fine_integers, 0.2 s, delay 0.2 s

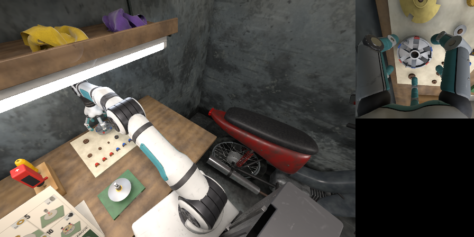R 771 149 81, 0 0 -100, -80 60 0, 113, tips 0 -65 147, 62 -20 147, 38 52 147, -38 52 147, -62 -20 147. Base. Camera 8 139 730, 56 -43 -71, -61 -79 0
77115,14896,8115,-14044,28058,6,11331,0,-6487,14673,6154,-1986,14653,3810,5209,14673,-3819,5205,14654,-6169,-2028,14665,0,0,0

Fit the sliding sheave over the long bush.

77133,14924,6922,-14043,28056,6,11344,0,-6534,14656,6167,-1979,14645,3843,5281,14669,-3773,5215,14643,-6207,-2053,14661,0,4,0
